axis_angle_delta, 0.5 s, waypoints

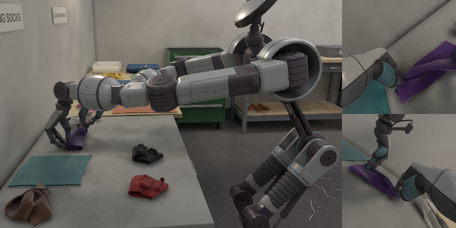R 895 -236 858, 45 8 -89, 87 16 46, 0, tips 23 53 151, 30 70 155, 6 66 153. L 970 -68 827, -34 3 -94, -94 6 34, 0, tips 20 -44 155, 27 -66 156, 6 -63 155. Base. Camera 666 1332 1394, -12 -95 -30, -99 12 1

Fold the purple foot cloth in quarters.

right position: 0.9 0.0 1.4; rotation: -0.13 0.99 -0.01 4.3; thumb: 0.0 1.0 -0.3; index: 0.0 -1.2 -0.4; middle: 0.0 -0.3 -0.1
left position: -0.8 0.2 2.8; rotation: -0.13 -0.99 0.00 4.4; gripper: 0.0; thumb: 0.3 -2.3 -0.7; index: 0.1 1.4 -0.5; middle: 0.1 0.7 -0.3
base: 0.0 0.0 0.0
